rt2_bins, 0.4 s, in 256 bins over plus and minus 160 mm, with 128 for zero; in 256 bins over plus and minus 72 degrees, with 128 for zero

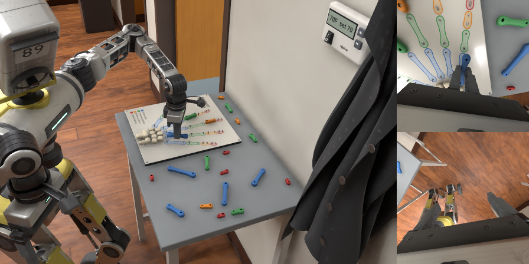R 264 -305 295, 0 0 -100, 0 -100 0, 110. L 330 330 56, 0 0 -100, 10 -99 0, 11. Base. Camera 644 -665 910, -18 76 -63, 97 24 1

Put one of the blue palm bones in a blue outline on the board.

0 128 128 128 128 128 128 0 122 128 118 128 128 135 254 128 128 128
